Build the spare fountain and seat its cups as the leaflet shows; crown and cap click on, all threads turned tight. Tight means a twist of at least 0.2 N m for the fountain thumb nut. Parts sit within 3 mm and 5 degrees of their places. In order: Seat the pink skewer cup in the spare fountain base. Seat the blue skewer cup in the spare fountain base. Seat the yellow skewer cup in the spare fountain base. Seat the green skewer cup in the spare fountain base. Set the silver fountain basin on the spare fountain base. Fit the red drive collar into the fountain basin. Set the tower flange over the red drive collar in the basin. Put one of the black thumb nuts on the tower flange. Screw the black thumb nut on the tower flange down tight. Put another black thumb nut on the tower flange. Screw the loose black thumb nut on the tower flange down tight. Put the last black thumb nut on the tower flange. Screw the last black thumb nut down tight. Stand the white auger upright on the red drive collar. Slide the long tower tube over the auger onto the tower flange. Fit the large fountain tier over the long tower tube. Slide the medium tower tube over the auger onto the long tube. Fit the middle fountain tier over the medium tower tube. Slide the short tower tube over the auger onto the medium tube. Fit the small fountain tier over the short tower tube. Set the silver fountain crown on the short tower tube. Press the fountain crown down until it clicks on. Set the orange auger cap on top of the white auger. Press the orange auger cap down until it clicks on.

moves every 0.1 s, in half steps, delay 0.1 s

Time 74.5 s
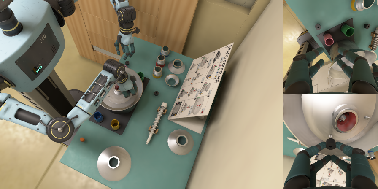C565 R491740365530595503491500600019t519483630i519517631m481506627r481494627e428693303 L481739418491594467568481429033t518525631i519475631m481475631r481525631e442668496

L501560531491458520500e487506502
R498502499 L502564524493458521500
L501566519492458523500
L499574513492458523500
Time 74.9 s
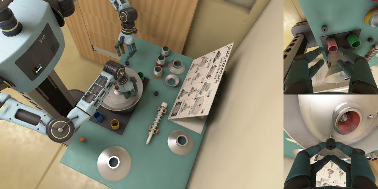C565 R492742365531595503491500600019t519483630i519517631m481506627r481494627e427693303 L481749424489591460585488449034t518525631i519475631m481475631r481525631e439668497

L499582511493460521500
L498578508495468518500
L499564506499480511500
L498544503499488506500
